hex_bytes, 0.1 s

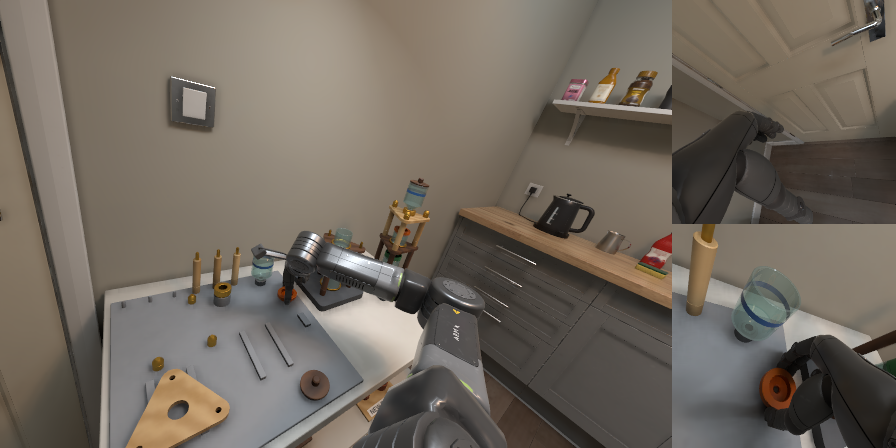R -27 471 588, 0 100 0, -13 0 99, 48, tips 15 14 125, 24 77 126, 6 77 125, -10 40 65, -21 39 58. L -441 115 0, 0 100 0, 92 0 -38, 96, tips 15 12 123, 21 -106 124, 4 -106 125, -13 -107 122, -28 -104 102. Base. Head -68 17. Camera 498, 9 37 92, 97 -23 0

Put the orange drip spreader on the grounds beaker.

7F98017EF800800800A9E8008008008008008008008008008008008008088007F2800800800800800800000800800800800800800800800800800800800800800800800800800800800
